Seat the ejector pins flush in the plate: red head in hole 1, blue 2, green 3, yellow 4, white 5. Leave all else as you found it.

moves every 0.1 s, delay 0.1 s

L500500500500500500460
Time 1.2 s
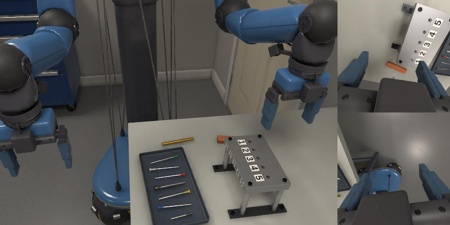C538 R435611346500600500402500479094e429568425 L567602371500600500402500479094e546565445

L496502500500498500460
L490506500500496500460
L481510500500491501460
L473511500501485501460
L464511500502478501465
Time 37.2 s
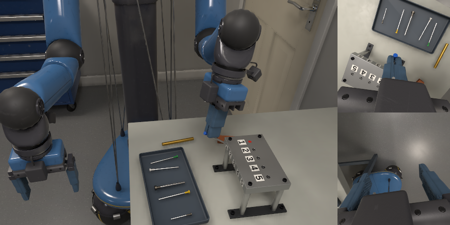C538 R435631346500600500402500479094e429588425 L526605366480595477458512590002e535589449

L523490500495492515500
L523492501494493515500
L524494501494493515500
L525496502494492515500
L525497502494492515500
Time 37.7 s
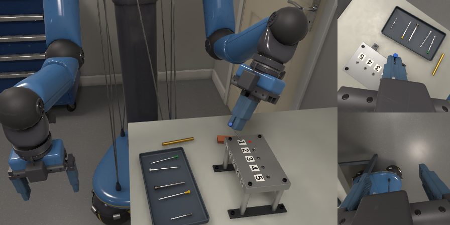C538 R435631346500600500402500479094e429588425 L539600366457583463442507581002e544591455

L523502503494492514500
L522506504494492513500
L517509504494494509500
L511509503496496505500
hold
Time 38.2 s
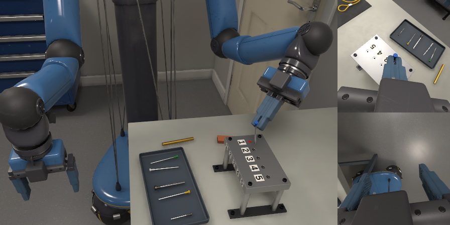C538 R435631346500600500402500479094e429588425 L551603368446567448431501573002e547594464

L501501500500500501500
hold
L500500500
hold
L498501499
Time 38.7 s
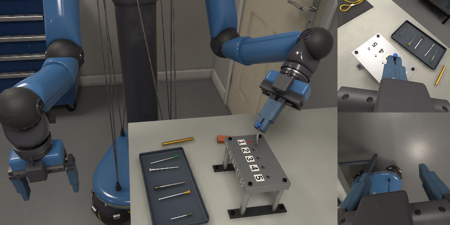C538 R435632346500600500402500479094e429588424 L551604368445565448431500572002e547594464

L496502497
L496503497
L498503498
L499504500
L500504501
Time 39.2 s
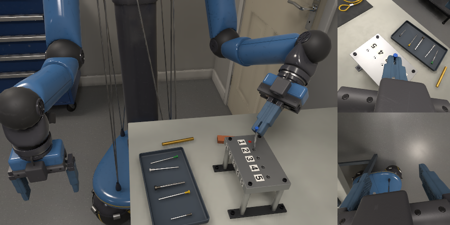C538 R435632346500600500402500479094e429588425 L550606366445565448431500572002e547594464

L500503501
L501502501
L501502500
L500502500
L499501500
L498502499
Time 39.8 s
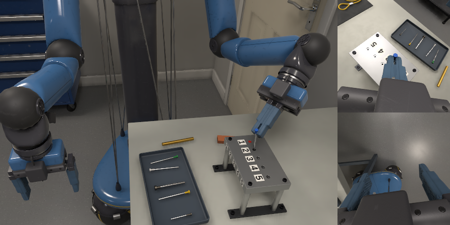C538 R435631346500600500402500479094e429588425 L550607367445565448431500572002e546594464

L498502499499500501500
L500501500497500503500
L502500502495500506500
L504500504492500508500
L505501505491500509500
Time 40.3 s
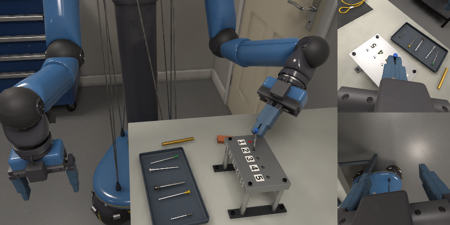C538 R435631346500600500402500479094e429588425 L551607367441558444431500572002e546595467

L505501505493499508500
L503502503496500505500
L502502502498500502500
L501502501499500501500
hold
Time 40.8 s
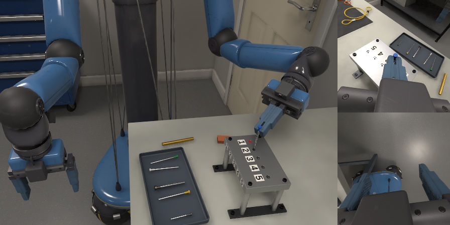C538 R435631346500600500402500479094e429588425 L552607369436545438430500572002e546596470

hold
hold
L500500501500500500510
L500500501500500500506
L500503501
L500508500
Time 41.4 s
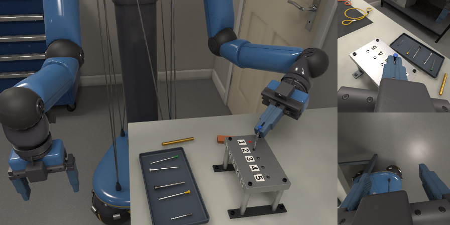C538 R435631346500600500402500479094e429588425 L552608369436545438430500572012e546596471

L500513500
L500515500
L500515500500500500497
L500513500
L500511500501500499517
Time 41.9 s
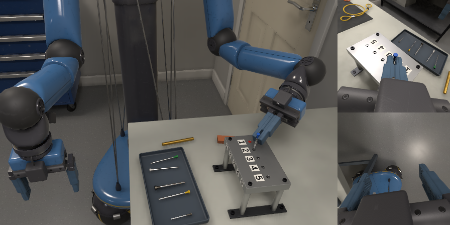C538 R435631346500600500402500479094e429588425 L552615369436544438431500572003e546596471

L500506501
hold
L499500500500500500500
hold
L500499500
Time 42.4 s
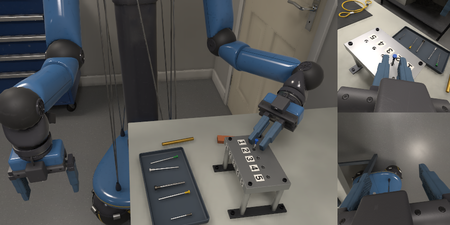C538 R435632346500600500402500479094e429588425 L552617369436545438431500572020e545597471

hold
hold
hold
hold
L501499500
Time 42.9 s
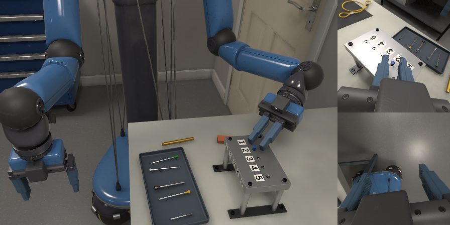C538 R435631346500600500402500479094e429588425 L552617369436545438431500572020e545597471

hold
hold
hold
L500496501503497498500
L498493503507493495500
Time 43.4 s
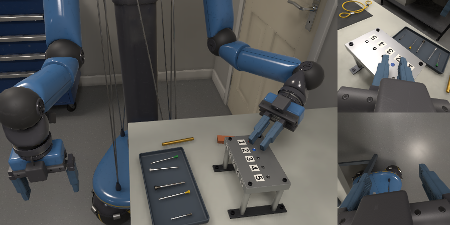C538 R435632346500600500402500479094e429588425 L553616369437547438429500571020e545597472

L493492504512487493500
L487493505515481492500
L483494505516477493500
L481496505516474495500
L480498505515473496500
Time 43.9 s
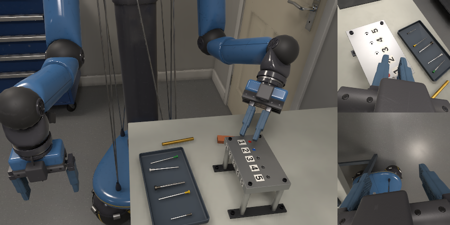C538 R435631346500600500402500479094e429588425 L545613371469571437408494539020e537599478

L480500505516473498500
L479502505516473500500
L478503505516473501500
L477506506516473502500
L477508506515473504500
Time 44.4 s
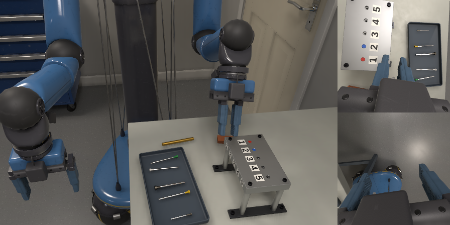C538 R435631346500600500402500479094e429588425 L533614374498588453401491486020e532598473

L477509506514472505500
L477510507514472506500
L476512507513473507500
L476513507512472508500
L476513507511472509500
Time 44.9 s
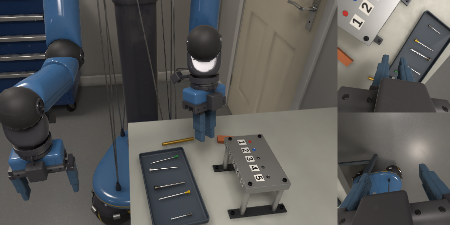C538 R435631346500600500402500479094e429588425 L520621378506597479424491436020e527595463

L475514506510472509500
L475514506508472510500
L476514506507471510500
L476513504507471511500
L476513503506471512500
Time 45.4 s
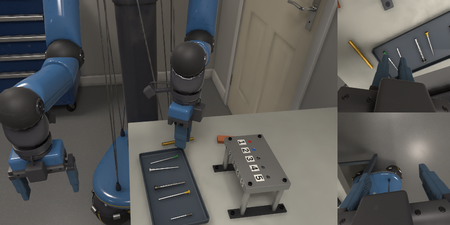C538 R435631346500600500402500479094e429588425 L507629381494600495471494405020e525593459

L477513503504472513500
L478513503503472513500
L481512501502473513500
L485511500500476513500
L491509501500482510500
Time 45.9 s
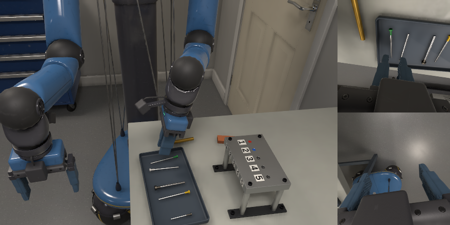C538 R435631346500600500402500479094e429588425 L495636382473596492523498403020e526595463

L496506500500489507500
L499503500500495504500
hold
hold
L500506501499501500493
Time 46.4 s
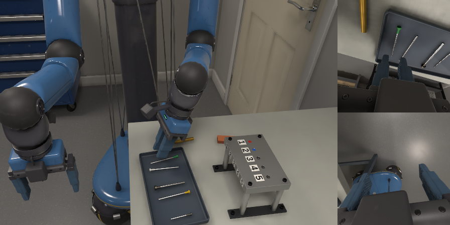C538 R435631346500600500402500479094e429588425 L494637382468594489533501406020e527596466

L499512502
L499514502
L500513501
L500512501
L500510500
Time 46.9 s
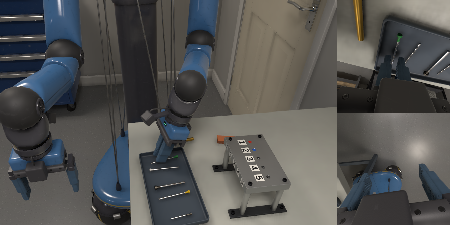C538 R435631346500600500402500479094e429588425 L494644382468594489532500405013e527596467

L500506500
hold
L500500500500500500487
hold
hold
hold
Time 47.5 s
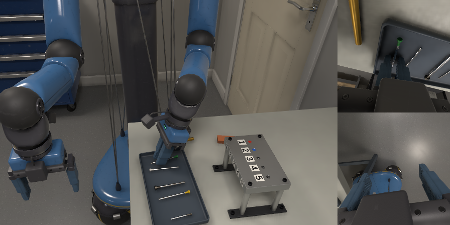C538 R435631346500600500402500479094e429588425 L494646382467594489532500405004e527596467

hold
hold
L502494499500501497500
L505488498501502494500
L512483495502505490500
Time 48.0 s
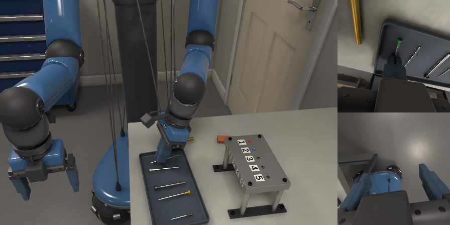C538 R435631346500600500402500479094e429588425 L495643382471595490531499405002e526596466

L521480492502508486500
L531477487501511482500
L538475484501514478500
L541472483501515476500
L542470483500515475500
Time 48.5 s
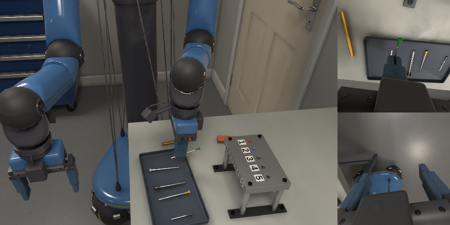C538 R435631346500600500402500479094e429588425 L512630375505600495508494400002e524591454

L542468483498514474500
L542467484498513474500
L543468486498513474500
L543472486497513474500
L543479487496514474500
